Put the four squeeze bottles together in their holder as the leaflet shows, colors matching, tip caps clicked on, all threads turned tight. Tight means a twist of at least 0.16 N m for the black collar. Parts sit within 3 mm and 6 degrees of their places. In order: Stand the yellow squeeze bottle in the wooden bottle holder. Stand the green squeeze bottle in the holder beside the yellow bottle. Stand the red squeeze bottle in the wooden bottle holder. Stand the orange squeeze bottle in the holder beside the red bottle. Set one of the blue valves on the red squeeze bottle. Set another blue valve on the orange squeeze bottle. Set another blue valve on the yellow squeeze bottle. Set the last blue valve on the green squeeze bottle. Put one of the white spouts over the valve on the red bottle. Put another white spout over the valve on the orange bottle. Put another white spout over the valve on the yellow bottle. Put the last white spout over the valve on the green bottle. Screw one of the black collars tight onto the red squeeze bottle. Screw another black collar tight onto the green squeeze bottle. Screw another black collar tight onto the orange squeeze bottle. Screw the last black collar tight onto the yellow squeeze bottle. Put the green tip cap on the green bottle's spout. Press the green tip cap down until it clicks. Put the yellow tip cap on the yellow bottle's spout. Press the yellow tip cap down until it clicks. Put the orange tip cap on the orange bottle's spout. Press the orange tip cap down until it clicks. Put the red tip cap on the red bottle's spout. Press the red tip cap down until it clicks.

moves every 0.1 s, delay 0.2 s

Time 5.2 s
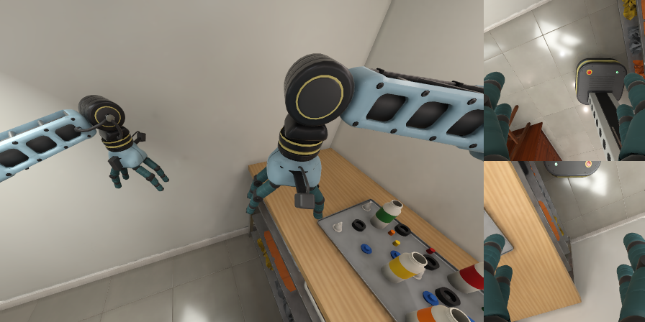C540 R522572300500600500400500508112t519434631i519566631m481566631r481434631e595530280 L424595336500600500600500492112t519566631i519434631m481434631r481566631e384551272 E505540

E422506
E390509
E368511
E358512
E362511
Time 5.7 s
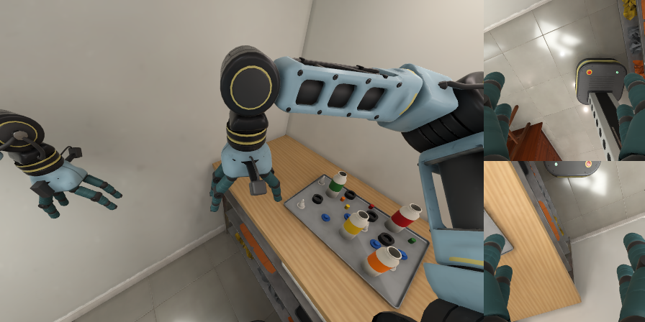C542 R493572303500600500405500468112t519434631i519566631m481566631r481434631e567529313 L388594298500600500595500532112t519566631i519434631m481434631r481566631e376550223 E481541

E380509
E410507
E446504
hold
hold
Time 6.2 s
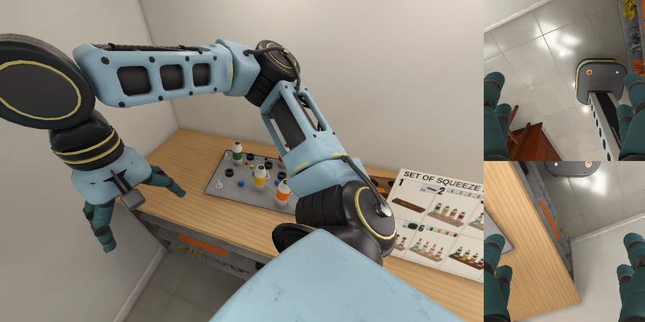C545 R453571286500600500439500421112t519434631i519566631m481566631r481434631e509528336 L370593223500600500561500579112t519566631i519434631m481434631r481566631e401549155 E447544

hold
hold
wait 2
R506502507t500507500i500493500m500493500r500507500
R512506515t500512500i500488500m500488500r500512500
R521512528t500511500
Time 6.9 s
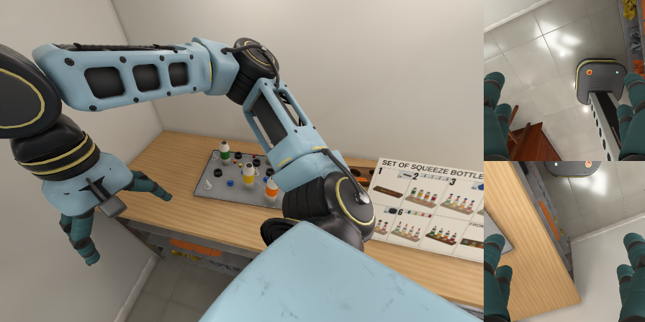C545 R451571285500600500442500419112t519435631i519565631m481565631r481435631e506528337 L370593219500600500558500581112t519566631i519434631m481434631r481566631e404549151 E446544

R529518539t500511499i500489499m500489499r500511499
R535522548t500511500i500489500m500489500r500511500
R538524551t500511500i500489500m500489500r500511500e558524519
R539525553t500512500i500488500m500488500r500512500
R539525553t500512500i500489500m500489500r500511500
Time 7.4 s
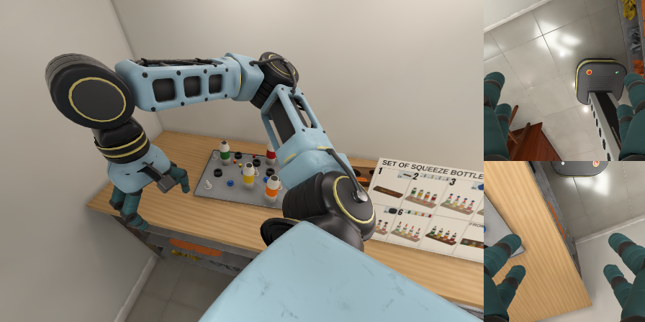C545 R462578301499600500441499419077t519454631i519548631m481548631r481452631e524537345 L370593219500600500558500581112t519566631i519434631m481434631r481566631e404549151 E446544

R539525553t500505500i500489500m500489500r500511500
R539525553t500505500i500495500m500495500r500505500
R539525553i500495500m500495500r500505500
R538525553t500511499i500487498m500487498r500513498
R538525553t500501500i500498500m500498500r500502500
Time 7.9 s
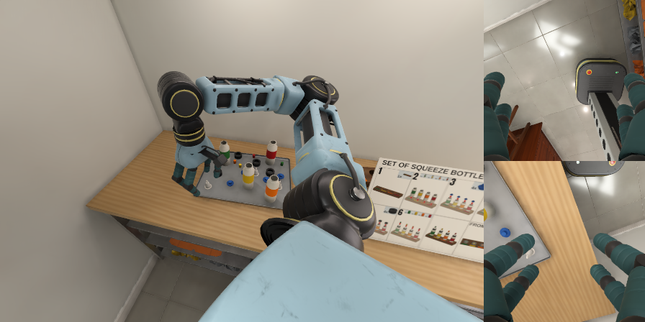C545 R478589323499600499442499419055t519465631i519536631m481536631r481464631e550549346 L370593219500600500558500581112t519566631i519434631m481434631r481566631e404549151 E446544

R539526553
R539526553t500496500
R539525553
R538525553
R538525553
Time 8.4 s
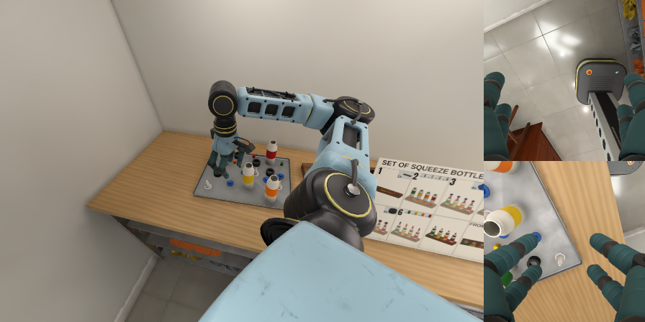C545 R494600346499600499442499419051t519466631i519533631m481533631r481467631e569557338 L370593219500600500558500581112t519566631i519434631m481434631r481566631e403549151 E446544

R536527550e517508487 Le499500501
R533527545e512508490
R524527532
R514524519
R506516507
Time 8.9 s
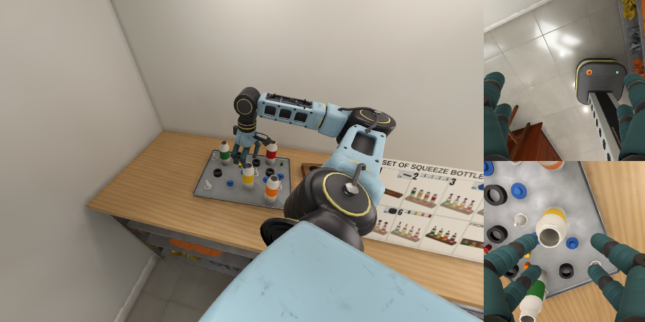C545 R508611365500600499442499419051t519466631i519533631m481533631r481467631e577560332 L370593219500600500558500581112t519566631i519434631m481434631r481566631e403549151 E446544

R502507502
hold
hold
hold
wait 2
R501499498
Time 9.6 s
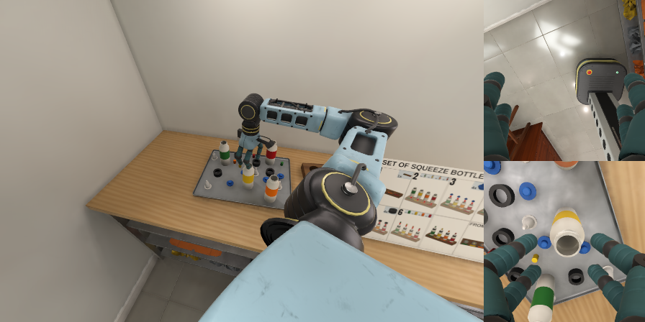C545 R509615368500600500441500419051t519466631i519533631m481533631r481467631e577560332 L370593219500600500558500581112t519566631i519434631m481434631r481566631e403549151 E446544

hold
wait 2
R500505498
R500511497
R500520497
R500526497
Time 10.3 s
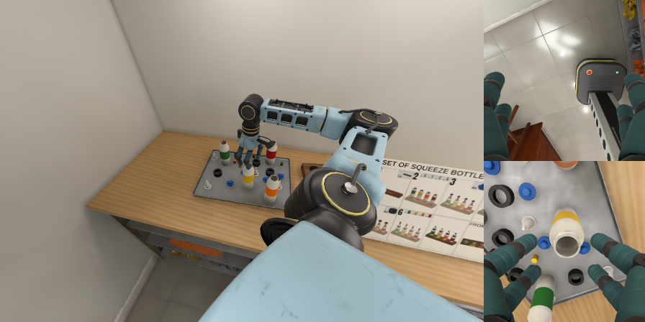C545 R509617367500600500441500419051t519466631i519533631m481533631r481467631e577560332 L370593219500600500558500581112t519566631i519434631m481434631r481566631e403549151 E446544

R500531498
R500531498
R501526499
R501519499
R501510499
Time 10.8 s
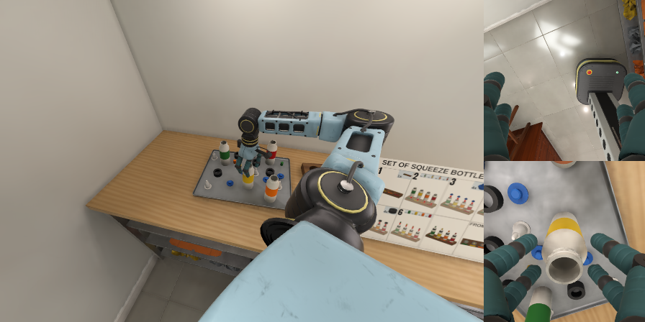C545 R509629367500600500441500419051t519466631i519533631m481533631r481467631e576560333 L370593219500600500558500581112t519566631i519434631m481434631r481566631e403549151 E446544

hold
hold
hold
Rt500505500i500495500m500495500r500505500
R500500499
Rt500505500i500495500m500495500r500505500
